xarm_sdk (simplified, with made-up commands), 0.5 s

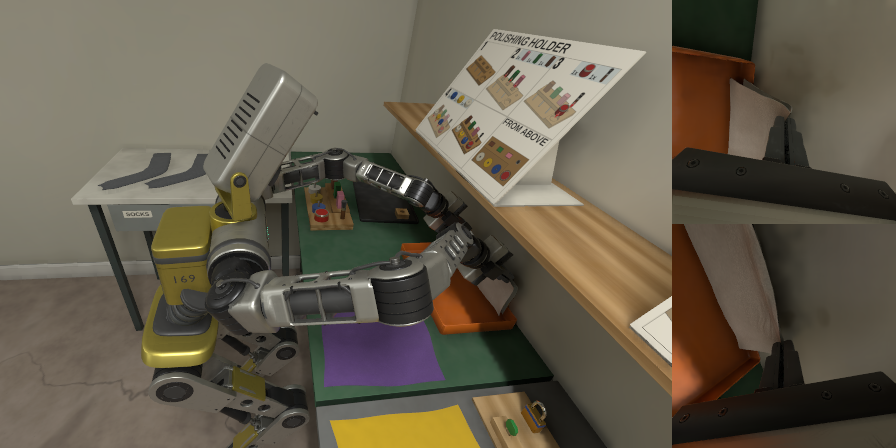R 679 -173 132, 83 -5 -56, 56 -3 83, 3. L 691 40 132, 83 -5 -56, 56 -4 83, 2. Base. Camera 95 -673 661, 22 80 -55, 97 -22 8
right.set_servo_cartesian([678.8, -172.9, 132.4, 124.1, 0.1, 86.4])
right.set_gripper_position(21)
left.set_servo_cartesian([691.1, 39.8, 132.5, 124.2, -0.1, 86.4])
left.set_gripper_position(17)
base.move(0.0, 0.0, 0.0)

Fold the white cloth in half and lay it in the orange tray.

right.set_servo_cartesian([638.8, -170.3, 90.3, 138.0, -0.2, 86.4])
right.set_gripper_position(45)
left.set_servo_cartesian([650.5, 42.0, 89.7, 138.2, -0.1, 86.4])
left.set_gripper_position(18)
base.move(-0.1, 0.0, 0.0)
